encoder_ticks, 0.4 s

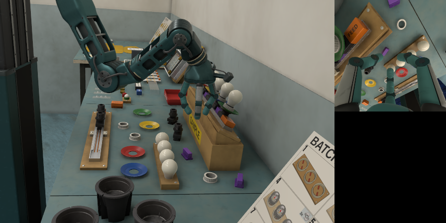R joints 21 25 108 29 -101 144, 516 -114 977, 4 -3 -100, -88 -48 -2, 39, tips 0 -28 153, 24 14 153, -25 14 153. Torso joints 711. Base. Camera 444 -1068 1318, -2 94 -34, 100 5 7
2286,2335,3280,2377,900,3681,39,0,-28,153,24,14,153,-25,14,153,711,0,0,2048

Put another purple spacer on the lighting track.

2321,2496,2911,2356,1120,3588,40,0,-28,152,24,14,153,-25,14,153,711,0,0,2048
